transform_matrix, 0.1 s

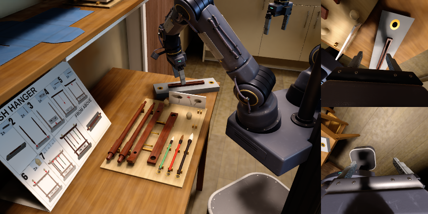R 369 -249 1039, 0 0 -100, 0 -100 0, 110. L 432 246 890, -11 -19 -98, 97 -22 -7, 70. Base. Camera -481 884 1498, 71 -42 -57, -51 -86 -1
right matrix: 1.000 0.000 -0.003 0.369 0.000 -1.000 0.001 -0.249 -0.003 -0.001 -1.000 1.039; gripper: 0.110
left matrix: 0.199 0.973 -0.113 0.432 0.957 -0.218 -0.190 0.246 -0.209 -0.070 -0.975 0.890; gripper: 0.070
base: 0.000 0.000 0.000

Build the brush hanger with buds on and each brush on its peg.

right matrix: 1.000 0.000 -0.001 0.369 0.000 -1.000 0.001 -0.249 -0.001 -0.001 -1.000 1.039
left matrix: 0.097 0.987 -0.127 0.412 0.992 -0.106 -0.071 0.291 -0.083 -0.119 -0.989 0.898; gripper: 0.033
